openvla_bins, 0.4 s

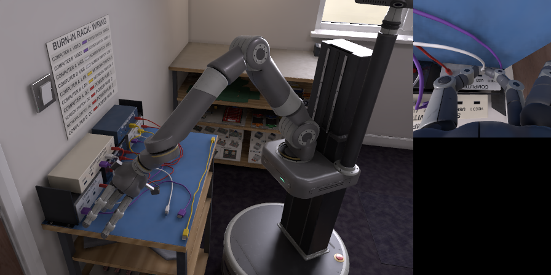R -317 199 1031, -69 62 37, 0 51 -86, 9, tips 0 -17 175, 30 126 156, 0 15 177, -30 126 155. Base. Camera 756, 3 -85 -52

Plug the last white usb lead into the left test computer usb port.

114 128 128 119 129 139 0 128 128 128 128 128 128 128 128 128 128 128 128 128 128 128
